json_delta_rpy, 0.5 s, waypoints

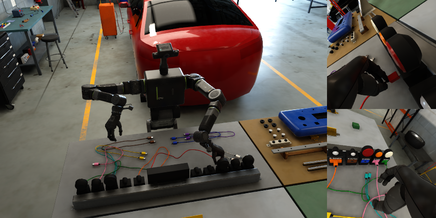R 440 -368 218, 9 10 -99, 77 -64 1, 44, tips 15 17 124, 24 76 125, 6 77 125, -10 40 66, -21 39 59. L 608 228 50, 13 1 -99, 0 -100 -1, 1, tips 14 -37 126, 24 -54 126, 6 -51 127, -10 -40 66, -22 -39 59. Base. Camera 1668 -245 1191, -83 11 -55, 16 99 -3

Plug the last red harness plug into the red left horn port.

{"right": {"position": {"x": -1.4, "y": -0.1, "z": 0.5}, "thumb": {"thumb_x": 0.0, "thumb_y": -0.4, "thumb_z": 0.2}, "index": {"index_x": 0.0, "index_y": -0.1, "index_z": 0.0}, "middle": {"middle_x": 0.1, "middle_y": 0.5, "middle_z": 0.1}, "ring": {"ring_x": 0.0, "ring_y": 0.0, "ring_z": 0.2}, "little": {"little_x": 0.6, "little_y": 0.9, "little_z": -0.7}}, "left": {"position": {"x": 16.5, "y": -1.2, "z": 3.8}, "rotation": {"roll": 0.0, "pitch": -0.3, "yaw": -0.1}, "grip": 0.00, "thumb": {"thumb_x": 5.7, "thumb_y": -43.4, "thumb_z": -24.0}, "index": {"index_x": -6.0, "index_y": 23.4, "index_z": -11.1}, "middle": {"middle_x": -2.1, "middle_y": 20.5, "middle_z": -13.8}, "ring": {"ring_x": 0.0, "ring_y": 0.0, "ring_z": -3.0}, "little": {"little_x": 1.1, "little_y": -1.2, "little_z": -3.3}}, "base": {"forward": -0.3, "left": 0.0, "turn_left": 0.0}}
